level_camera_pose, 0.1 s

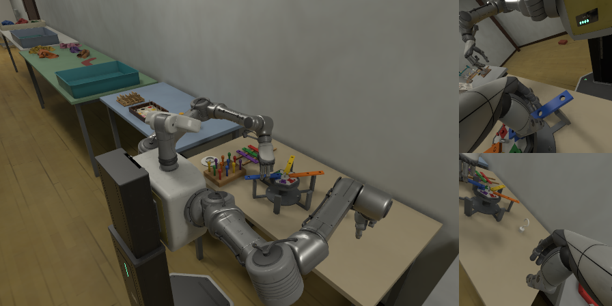R 413 734 719, 1 100 1, 51 -1 86, 28, tips 15 29 134, 26 73 135, 7 73 135, -11 43 71. L 146 824 1152, 0 100 0, -14 0 99, 17, tips 16 -35 134, 26 -68 135, 6 -68 135, -12 -46 60. Base. Camera 952, 0 52 85, 100 1 0
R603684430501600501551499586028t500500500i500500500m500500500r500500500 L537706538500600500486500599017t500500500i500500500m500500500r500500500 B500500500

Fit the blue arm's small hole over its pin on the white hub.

R603684430501600500551499586028 L537706538500600500486500599002t500485495i498508497m500507498
